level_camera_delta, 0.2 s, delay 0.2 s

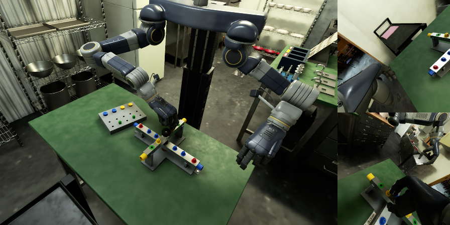R 30 549 578, 8 100 -4, 91 -9 -40, 23, tips 15 27 124, 24 65 125, 6 67 126, -10 40 66, -22 39 60. L 277 469 350, -1 100 0, 75 1 66, 37, tips 15 -21 125, 23 -72 125, 6 -73 125, -10 -40 66, -21 -39 60. Base. Camera 1527, 4 64 77, 100 -6 0

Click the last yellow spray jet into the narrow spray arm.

R493506502502499505514t500495500i501512502m500504499r500500500l501500499 L499500499500500500500t500501500i500500500m500500500r500500500l500500500 B500500500
